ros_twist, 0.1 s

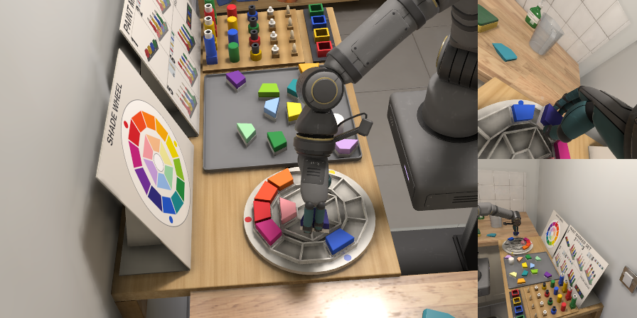R 390 317 90, 0 -1 -100, 24 97 -1, 26, tips 12 20 104, 18 58 106, 3 59 105. Base. Camera 468 880 865, 5 -67 -74, -100 2 -8

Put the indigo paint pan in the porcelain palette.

twist: {linear: {x: 0.006, y: 0.049, z: -0.027}, angular: {x: 0.01, y: -0.01, z: 0.48}}
gripper: {position: 0.011}
thumb: {thumb_x: 0.000, thumb_y: 0.000, thumb_z: 0.000}
index: {index_x: 0.000, index_y: 0.000, index_z: 0.000}
middle: {middle_x: 0.000, middle_y: 0.000, middle_z: 0.000}
cmd_vel: {linear: {x: 0.000, y: 0.000}, angular: {z: 0.00}}
